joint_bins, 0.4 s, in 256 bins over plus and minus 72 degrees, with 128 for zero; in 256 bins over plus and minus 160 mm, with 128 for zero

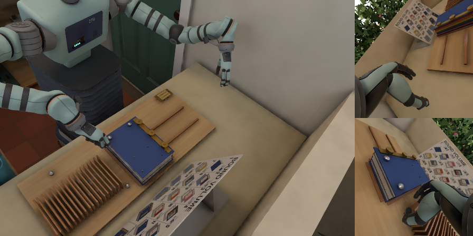R joints 110 97 -114 128 70 -44 69, 481 -294 94, 1 0 -100, 97 25 1, 17, tips 15 18 93, 14 58 92, 5 37 62. L joints 70 32 0 70 89 -117 13, 667 227 169, 0 0 -100, -73 68 0, 60, tips 13 -3 104, 18 -76 105, 4 -76 105. Torso joints 181. Base. Camera 913 -549 858, -29 55 -78, 81 58 10

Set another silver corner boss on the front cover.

117 152 125 131 117 132 130 48 128 128 127 128 128 128 128 128 128 128 128 128 128 128 128 128 189 128 128 128 128 128 128 128 128 128 128 128 128 128
